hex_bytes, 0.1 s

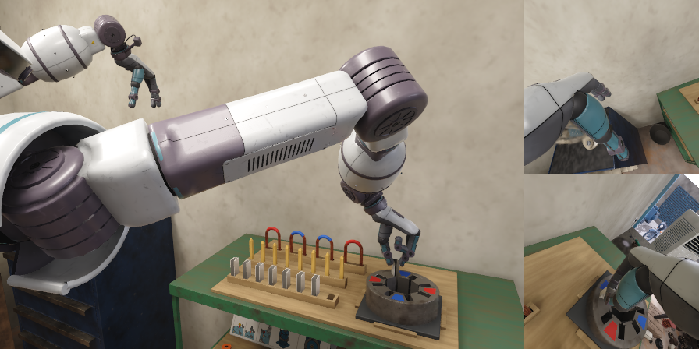R 375 454 933, -3 100 0, 98 3 -22, 3, tips 22 40 153, 25 71 155, 8 56 78. L -415 -9 1267, 0 100 0, -30 0 -95, 119, tips 21 14 152, 30 -130 154, 6 -130 154. Base. Camera 582, -1 20 98, 100 3 0

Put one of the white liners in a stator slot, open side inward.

801800846800800800FF7800800800800800800800800800800800800800800800000800800800800800800800800800800800800
